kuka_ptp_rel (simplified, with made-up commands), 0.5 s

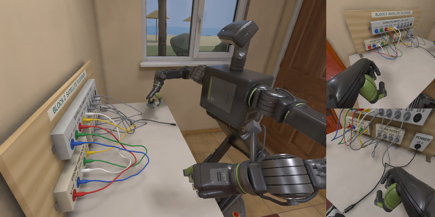R joints 119 117 -119 135 89 -61 37, 291 -320 96, -12 51 -85, 98 -9 -19, 10, tips 17 29 106, 17 65 108, 6 43 74, -10 41 66, -21 39 60. L joints 87 77 -81 94 129 -65 -7, 445 297 191, -28 -50 -82, -87 49 0, 10, tips 17 -29 106, 17 -65 108, 6 -44 74, -10 -40 66, -22 -39 60. Torso joints 376. Base. Camera 707 537 574, -43 -78 -45, -88 46 3

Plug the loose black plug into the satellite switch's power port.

R: PTP_REL {A1 -1.99, A2 -0.73, A3 -8.37, A4 1.80, A5 11.80, A6 3.45, A7 -34.00}
L: GRIP(10.1)
